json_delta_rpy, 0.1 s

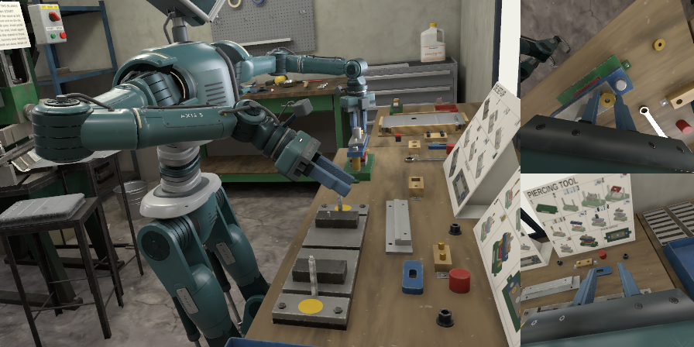R 469 -333 223, 81 1 -59, 1 -100 -1, 38. L 416 449 130, 0 0 -100, 75 66 0, 25. Base. Camera 579 -1086 502, -32 90 -31, 95 29 -12

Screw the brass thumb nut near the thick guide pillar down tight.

{"left": {"position": {"x": -0.2, "y": -0.4, "z": -0.1}, "rotation": {"roll": 0.3, "pitch": -0.3, "yaw": -11.3}, "grip": 0.00}}
